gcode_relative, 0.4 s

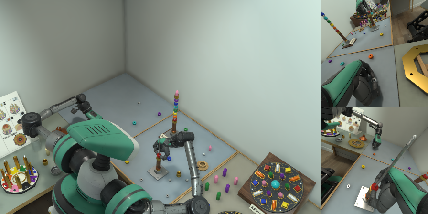R 458 6 885, -31 2 -95, 9 100 -1, 9, tips 17 29 106, 18 62 108, 6 44 67, -10 41 60, -22 41 54. L 371 461 770, -17 -10 -98, -49 87 0, 4, tips 17 -33 106, 18 -60 108, 6 -44 67, -10 -41 60, -21 -41 54. Base. Camera -414 -885 2257, 54 55 -64, 74 -68 4

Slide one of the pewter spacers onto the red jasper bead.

T1 G91 G1 X0.0 Y-0.7 Z-3.1 A0.0 B0.0 C0.0 S9.6
T1 M100 (thumb) 0.1 -3.0 1.1
T1 M100 (index) -0.7 5.2 1.6
T1 M100 (ring) 0.2 -1.1 0.0
T2 G91 G1 X14.8 Y-58.0 Z55.1 A0.1 B0.4 C-3.2 S0.5
T2 M100 (middle) 0.0 0.0 1.1
T2 M100 (little) -0.3 0.0 1.2
